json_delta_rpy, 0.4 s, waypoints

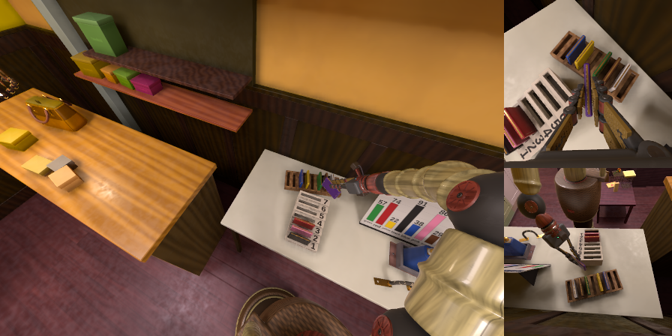R 640 273 203, 17 50 -85, 95 -32 0, 12. Camera 32 245 971, 42 41 -81, 70 -72 0

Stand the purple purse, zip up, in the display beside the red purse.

{"arm": {"position": {"x": -107.5, "y": 6.5, "z": 2.7}, "rotation": {"roll": 0.0, "pitch": 0.2, "yaw": 26.1}, "grip": 0.07}}
